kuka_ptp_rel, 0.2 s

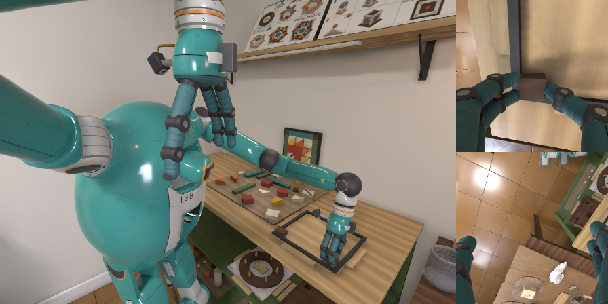R joints 122 84 -71 112 127 -108 -29, 327 -250 451, 0 0 -100, 0 100 0, 126, tips 0 -75 146, 12 74 147, -12 74 147. L joints 64 26 -39 61 -119 92 95, 554 122 33, -5 -16 -99, 48 86 -16, 25, tips 0 22 145, 12 -20 146, -12 -20 147. Torso joints 482. Base. Camera 472 -506 534, -38 88 -28, 92 39 0

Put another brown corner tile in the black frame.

L: PTP_REL {A1 -0.06, A2 -0.15, A3 -0.11, A4 -0.20, A5 -0.08, A6 -0.22, A7 -0.05}
L: GRIP(10.1)
L: SET_thumb({thumb_x 0.0, thumb_y 7.4, thumb_z 1.7})
L: SET_index({index_x 0.0, index_y -5.0, index_z 1.0})
L: SET_middle({middle_x 0.0, middle_y -5.2, middle_z 1.1})
